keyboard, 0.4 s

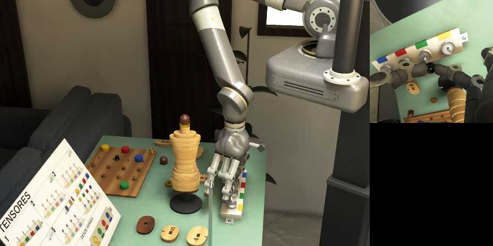R 138 885 1361, 0 100 1, -56 1 -83, 10, tips 0 -18 158, 30 100 173, 0 15 160, -30 101 174. Base. Camera 981, -1 45 89, 100 1 0

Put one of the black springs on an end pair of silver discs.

> a9 f20 s39 e12 x10
